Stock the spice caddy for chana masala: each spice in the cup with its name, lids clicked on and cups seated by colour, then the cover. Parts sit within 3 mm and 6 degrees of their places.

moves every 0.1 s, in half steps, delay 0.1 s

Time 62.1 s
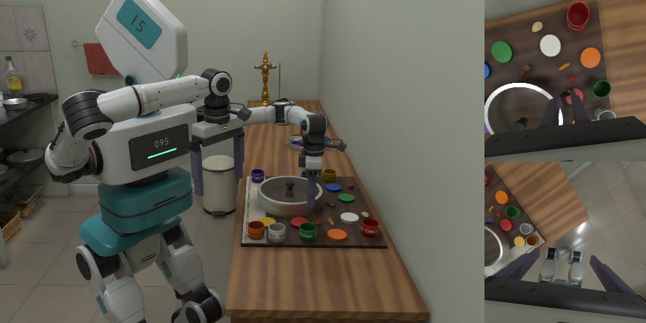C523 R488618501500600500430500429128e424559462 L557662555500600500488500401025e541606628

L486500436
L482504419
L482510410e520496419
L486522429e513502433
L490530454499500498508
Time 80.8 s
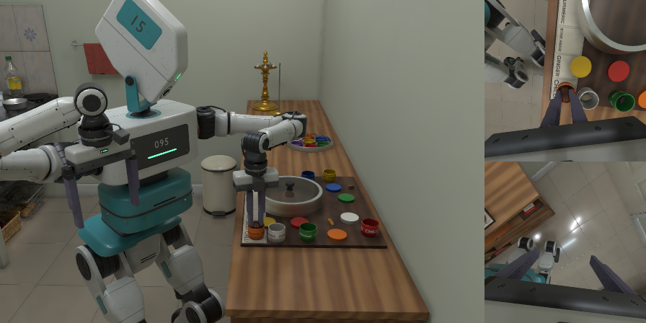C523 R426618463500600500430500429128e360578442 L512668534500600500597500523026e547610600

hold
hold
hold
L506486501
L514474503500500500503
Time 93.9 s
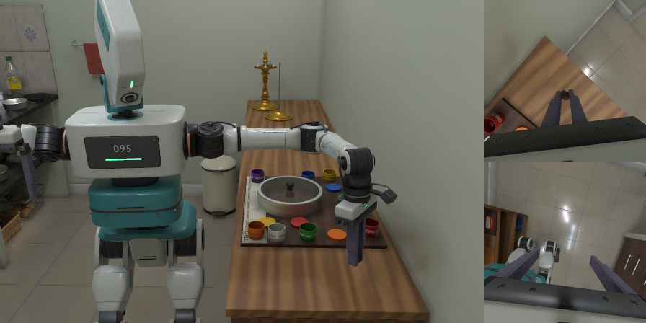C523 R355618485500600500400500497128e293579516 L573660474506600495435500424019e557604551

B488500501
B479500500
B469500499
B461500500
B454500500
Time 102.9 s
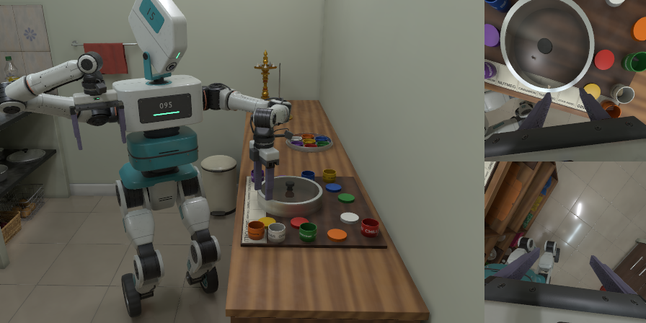C523 R387618579500600500409500458128e317578583 L520662567500600501546501411071e534608639

L507506409497472499500
L506512430499478498500
L506510461498488497500
L505504485496496498500
hold
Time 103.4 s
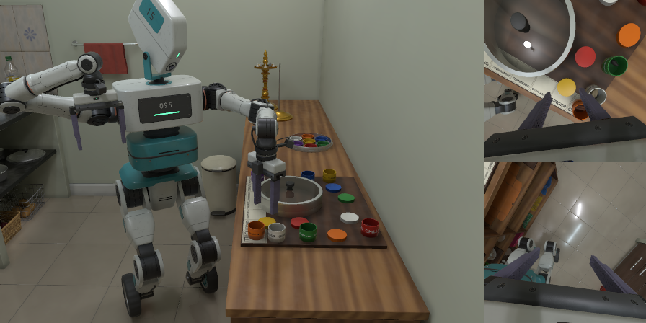C523 R387618579500600500409500458128e317578583 L521663552500600501561501421071e520605626

hold
hold
hold
L500506500
L502532499
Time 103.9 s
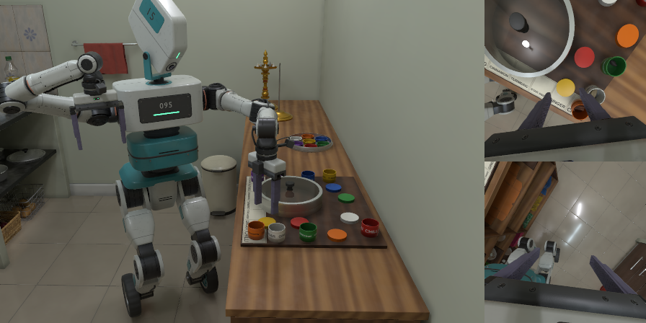C523 R387618579500600500409500458128e317578583 L521663552500600500561500420071e521606626

L505560497
L506568499
L502558499
L500532500
hold
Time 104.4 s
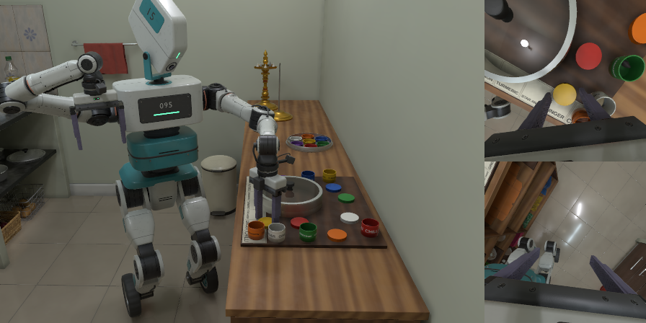C523 R387618579500600500409500458128e317578583 L522678551500600500561500420071e520612627

L500500500
L500500500500500500481
hold
hold
hold
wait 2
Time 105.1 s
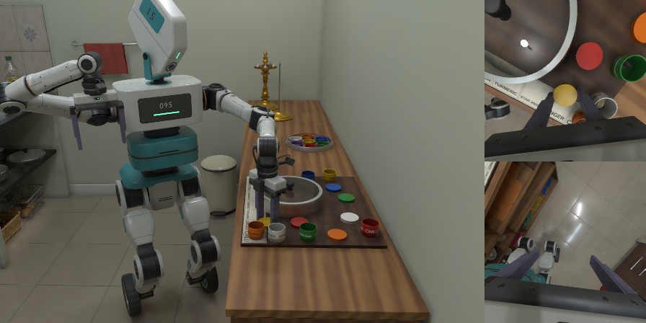C523 R387618579500600500409500458128e317578583 L522678551500600500561500420058e520613627

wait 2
L500486500500500500490
L501470502
L503450505
L510436513
L522426528
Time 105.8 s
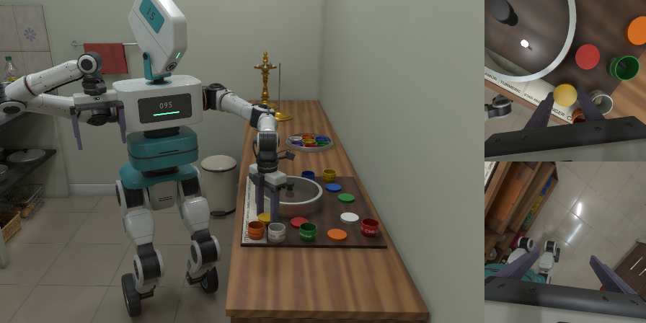C523 R387618579500600500409500458128e317578583 L522670552500600500561500420058e522608628

L535424544
L551438563
L562458577
L567478585
L569492589
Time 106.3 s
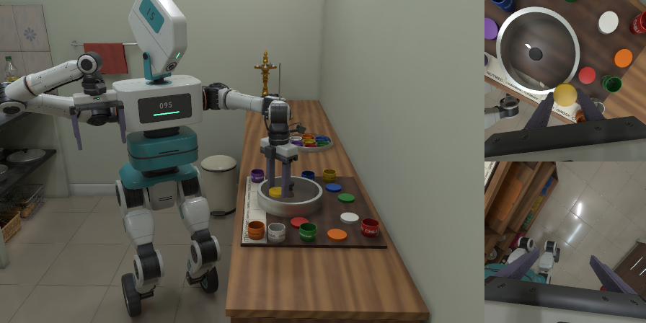C523 R387618579500600500409500458128e317578583 L535654568500600499561499420058e538603644

L571500590
L571500590
L571500588
L571500588
L569500589
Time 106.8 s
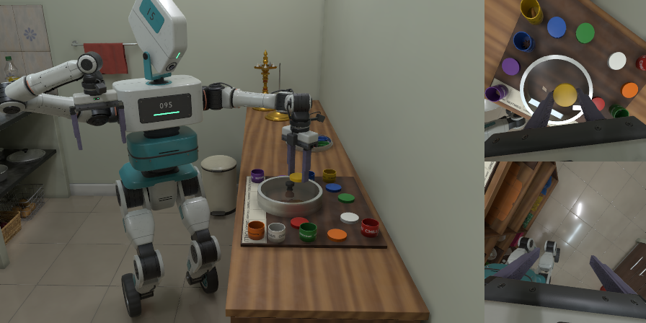C523 R387618579500600500409500458128e317578583 L553654589500600499561499420058e547605662

L569500589
L571500588
L571500588
L572502589
L572504589
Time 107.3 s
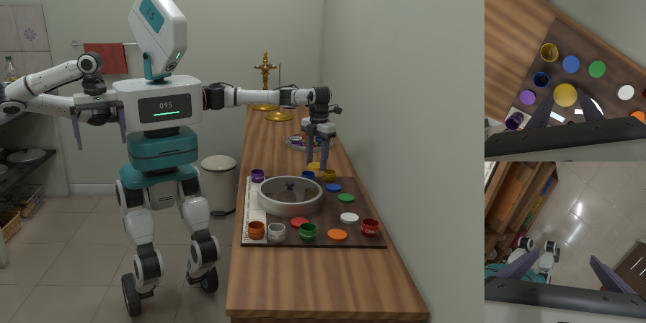C523 R387618579500600500409500458128e317578583 L574654616500600500561500420058e552605687

L570510586
L565522582
L548536562
L530546538
L515532517
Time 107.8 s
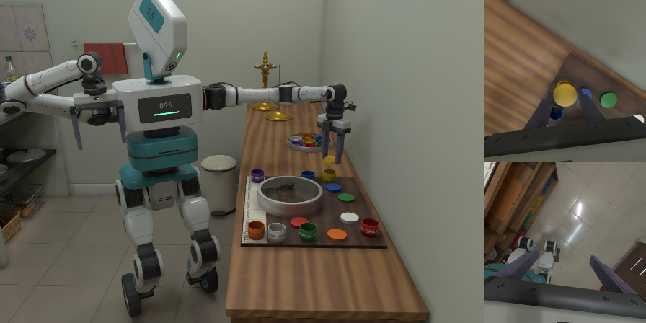C523 R387618579500600500409500458128e317578583 L590660636500600500561500420058e551606699

hold
hold
hold
hold
L490504492
L482510486
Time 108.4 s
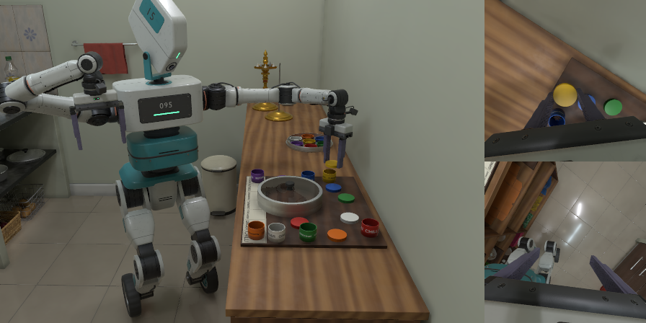C523 R387618579500600500409500458128e317578583 L591662637500600500561500421058e551607700

L482522486
L489534490
L496534493
L499528498
L500524500
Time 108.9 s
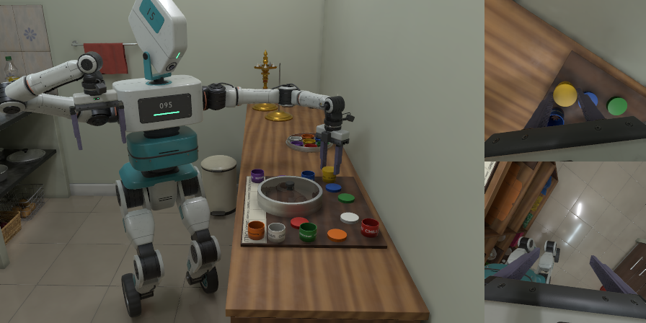C523 R387618579500600500409500458128e317578583 L588669634500600500561500420058e551608700

L499526503
L500526500
hold
hold
L500500507
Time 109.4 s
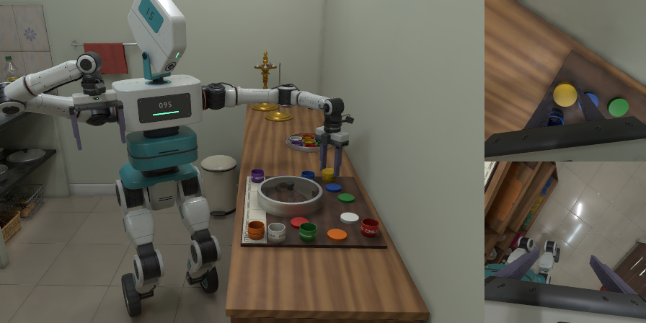C523 R387618579500600500409500458128e317578583 L588670634501600500561499421058e551608700

L498472520
L500446549
L497438578
L498456598
L497478608
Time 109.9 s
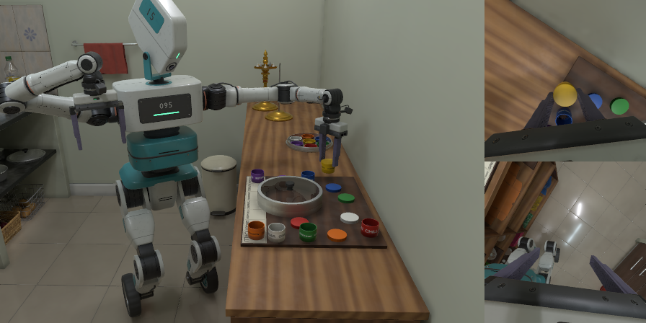C523 R387618579500600500409500458128e317578583 L588660647501600500561499420058e548605713

L496490611
L496496611
L496500611e456492577
L498502610
L497500608
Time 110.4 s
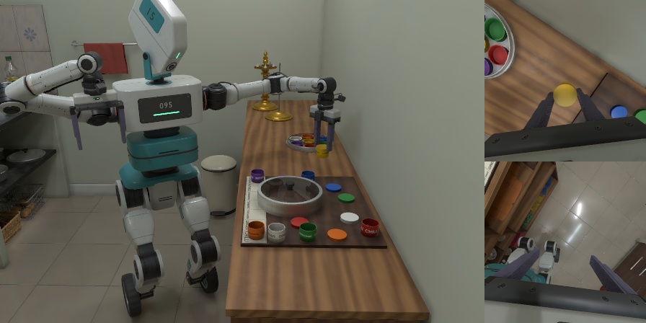C523 R387618579500600500409500458128e317578583 L587658677500600500561499420058e536601735

L496500611
L496500611
L496500611e448500549
L496500611
L498500610
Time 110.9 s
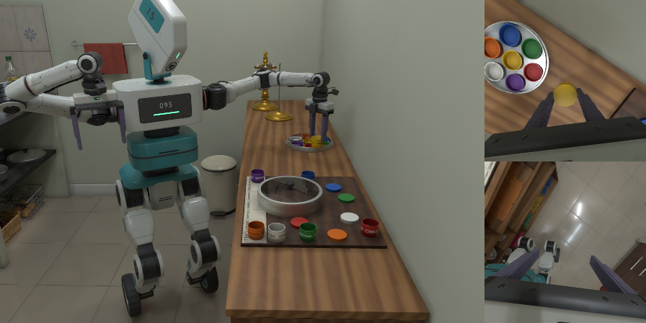C523 R387618579500600500409500458128e317578583 L586658707500600499560499420058e522600750

L498500610
L496500611e458498526
L496500611e468502520
L497498605e470502516
L498500591e479498511
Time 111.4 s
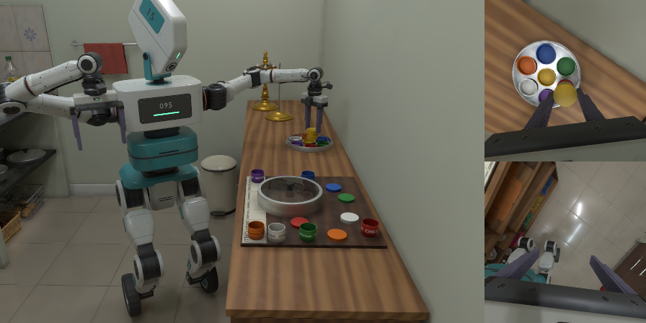C523 R387618579500600500409500458128e317578583 L585658737500600499561499420058e512599756

L498500572e490500506
L498500539
L500500512
hold
hold
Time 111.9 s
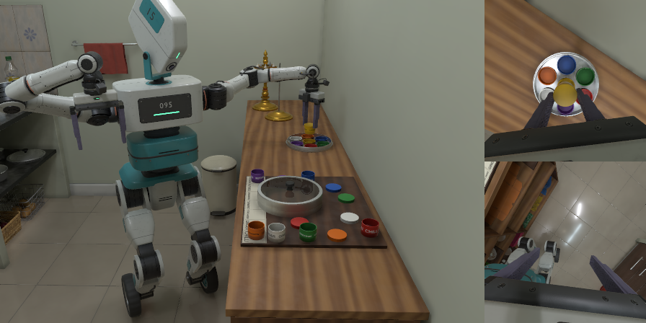C523 R387618579500600500409500458128e317578583 L585658750500600500561500420058e510599757

hold
L500500500
L499506498
L497520495
L499536494
L498554497
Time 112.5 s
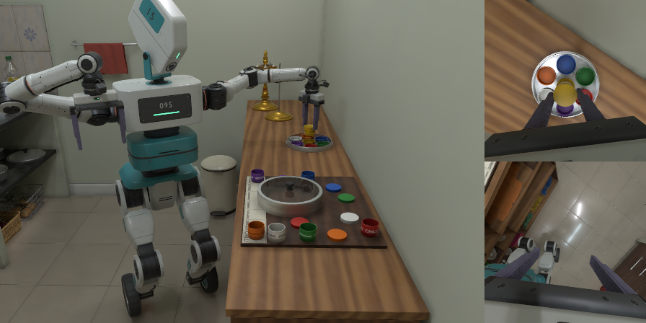C523 R387618579500600500409500458128e317578583 L585661749500600500561500420058e510600757

L499554498
L500542500
L500524500
hold
hold
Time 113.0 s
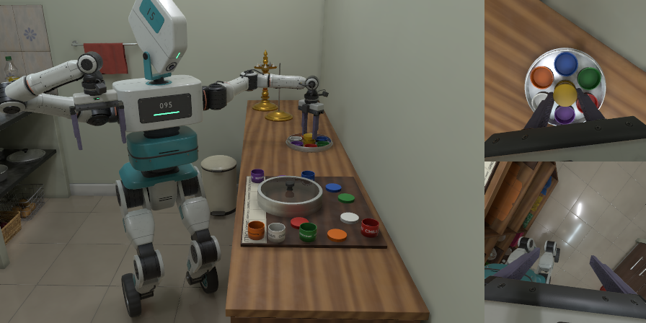C523 R387618579500600500409500458128e317578583 L584672749500600500561500420058e510603758

hold
L500500500500500500513
hold
hold
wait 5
L502488499
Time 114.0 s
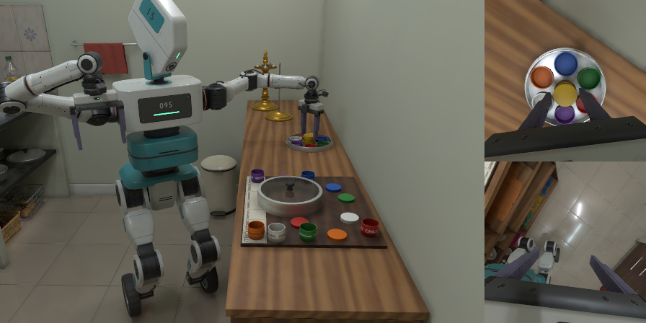C523 R387618579500600500409500458128e317578583 L584672749500600500561500420071e510603758

L502472499
L499456498e500494500
L495448492
L485458460
L473474427
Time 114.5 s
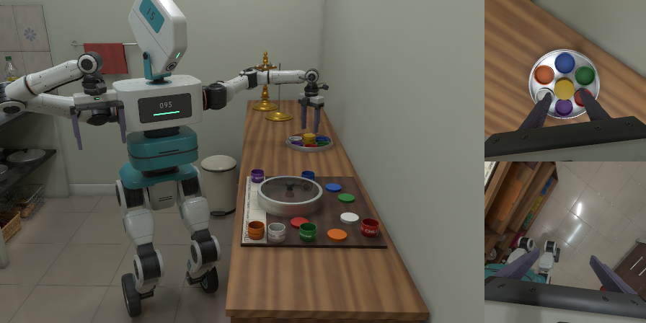C523 R387618579500600500409500458128e317578583 L583661745500600500561500420071e509600758

L466488408
L463498403
L463500398e503504498
L463500396e515508493
L463500398e523504488
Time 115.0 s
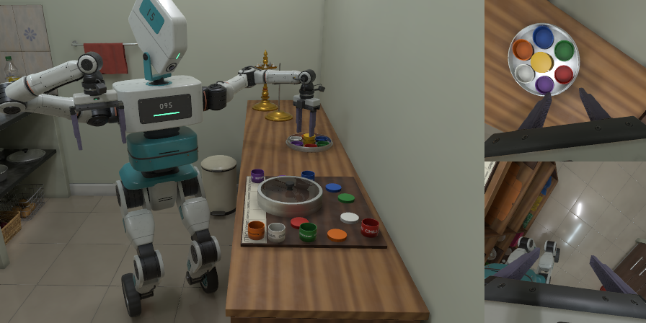C523 R387618579500600500409500458128e317579583 L573660719501600501561500421071e509600758

L463500398e528498485
L463502398e535502481
L463500398e538502478
L463500398e546506471
L462500397
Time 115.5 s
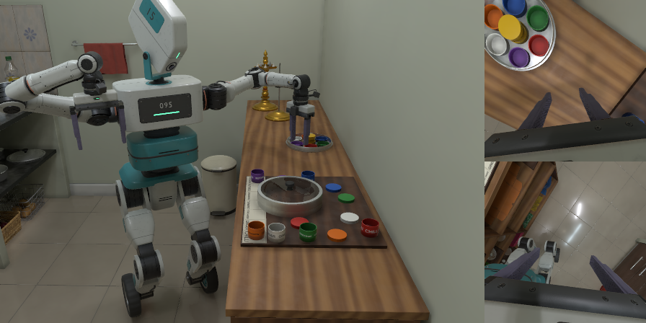C523 R387618579500600500409500458128e317578583 L563660691501600501561500420071e520600752

L463500398
L463500398
L463500398
L463502398
L463500398
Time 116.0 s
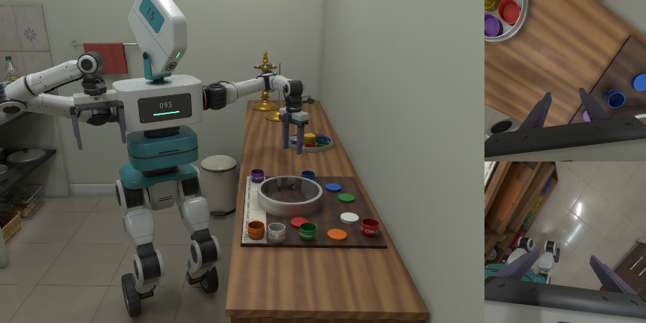C523 R387618579500600500409500458128e317578583 L552660663500600501561500420071e536601736

L463500398
L464500400
L467502405
L473514427
L484526456
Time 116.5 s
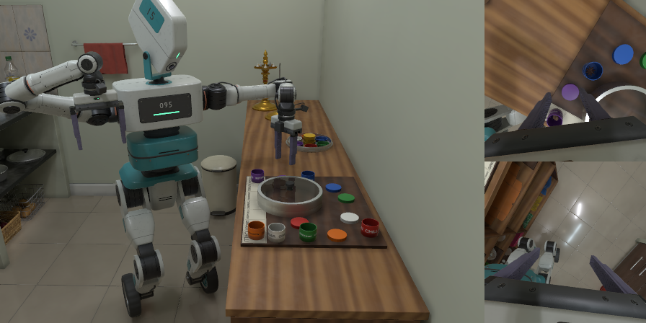C523 R387618579500600500409500458128e317578583 L543661638500600501561500421071e548605712

L493520481
L499506494
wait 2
L500500500
L500506500
L500532500
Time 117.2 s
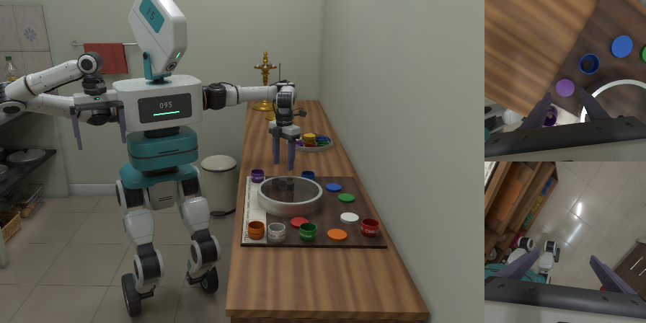C523 R387618579500600500409500458128e317578583 L542663636500600500561500420071e549606710

L501558502
L501566502
L500558500
L500534500
hold
